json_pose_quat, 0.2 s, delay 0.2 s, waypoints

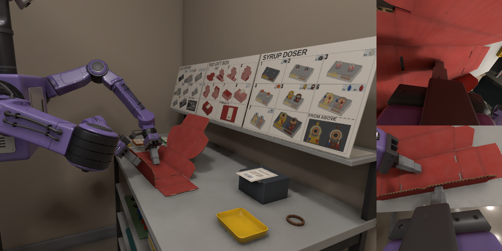R 450 -47 918, 70 8 -71, 12 -99 0, 0. L 550 36 876, 8 -55 -83, 11 -83 55, 0. Base. Camera 311 -922 1225, 37 91 -18, 93 -38 2
{"right": {"position": [0.450, -0.047, 0.918], "rotation": [0.022, -0.922, -0.056, -0.382], "gripper": 0.000}, "left": {"position": [0.550, 0.036, 0.876], "rotation": [0.288, 0.955, 0.062, 0.023], "gripper": 0.000}, "base": [0.000, 0.000, 0.000]}

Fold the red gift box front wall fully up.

{"right": {"position": [0.492, -0.043, 0.910], "rotation": [0.022, -0.920, -0.056, -0.386], "gripper": 0.001}, "left": {"position": [0.550, 0.036, 0.868], "rotation": [0.284, 0.957, 0.060, 0.017]}, "base": [0.000, 0.000, -0.001]}
